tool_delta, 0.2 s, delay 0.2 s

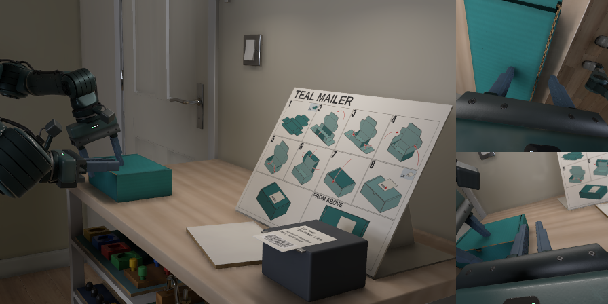R -249 256 1199, 85 8 51, 51 3 -86, 16. L -292 289 1339, 24 96 14, -83 28 -49, 65. Base. Camera 1204, 0 18 98, 100 -1 0

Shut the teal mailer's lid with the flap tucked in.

R505523501500499492509 L498496490496505494499 B500500500
